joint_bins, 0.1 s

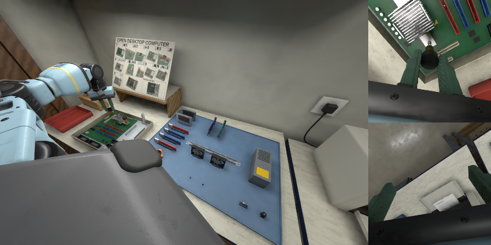R joints 28 117 38 114 -49 108 -140, 331 -374 400, 0 0 -100, 0 100 0, 110. L joints 121 105 -95 68 91 -87 32, 242 789 100, 0 0 -100, -93 36 0, 25. Torso joints 379. Base. Head 49 41. Camera 180 63 509, 49 56 -66, 75 -66 0

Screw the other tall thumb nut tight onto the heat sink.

128 128 128 128 128 128 128 255 127 128 125 127 131 132 127 0 128 128 128 128 128 128
